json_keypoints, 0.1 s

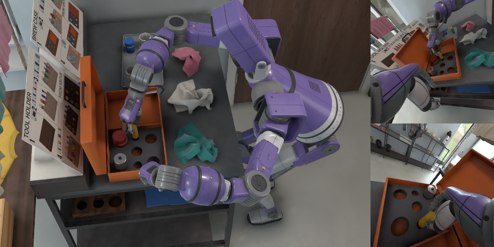R 603 64 886, 0 0 -100, 63 77 0, 17, tips 15 30 124, 24 63 125, 6 63 125, -10 43 56. L 538 374 982, 0 0 -100, -50 87 1, 32, tips 15 -23 124, 21 -70 126, 4 -70 125, -12 -70 122. Base. Camera 523 1233 2507, -6 -58 -81, -99 12 -2
{"right": {"points": [603.2, 64.6, 1005.7, 591.6, 49.9, 885.7, 615.2, 78.8, 885.7], "thumb": [15.3, 30.5, 123.9], "index": [23.9, 62.5, 125.1], "middle": [6.2, 63.0, 125.0], "ring": [-10.1, 42.6, 56.3]}, "left": {"points": [538.6, 373.1, 1102.0, 525.3, 395.9, 982.1, 551.0, 351.2, 981.9], "thumb": [15.3, -23.4, 124.3], "index": [21.3, -70.0, 125.8], "middle": [3.8, -70.0, 125.3], "ring": [-12.1, -70.3, 121.7]}, "base": [0.0, 0.0, 0.000]}

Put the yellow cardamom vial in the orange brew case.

{"right": {"points": [602.7, 64.4, 1000.1, 596.4, 55.6, 880.1, 610.3, 73.2, 880.2], "thumb": [16.6, 43.7, 119.9], "index": [22.8, 56.0, 123.2], "middle": [5.8, 56.4, 122.2], "ring": [-10.1, 42.2, 56.5]}, "left": {"points": [538.3, 373.0, 1102.1, 525.0, 395.7, 982.3, 550.7, 351.1, 982.0], "thumb": [15.2, -23.6, 124.3], "middle": [3.8, -69.8, 124.9], "ring": [-12.5, -71.0, 121.7]}}
